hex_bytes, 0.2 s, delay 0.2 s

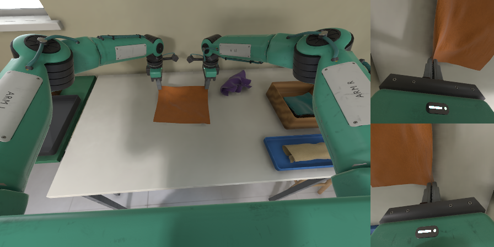R 111 523 633, -1 100 -1, -6 1 100, 3. L -132 520 626, 1 100 -1, 6 -1 -100, 3. Head -3 53. Camera 573, 0 80 60, 100 0 0

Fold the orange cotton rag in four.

80283682B800800800F887FF7CE8288067F5800F5E800800
